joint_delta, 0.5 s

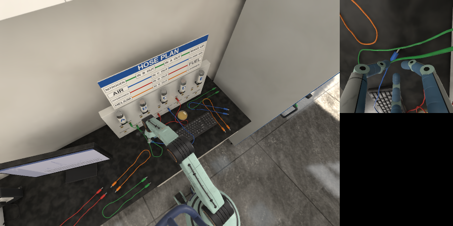R joints -5 44 78 4 54 49, 559 69 70, -7 6 -100, 69 -72 -9, 29, tips 0 -25 146, 18 11 146, -18 11 146. Torso joints 268. Base. Camera 168 169 1216, 39 -26 -89, -54 -84 1

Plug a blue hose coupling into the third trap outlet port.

R510473541502486488504t500499500i502501501m498501501 B500500500
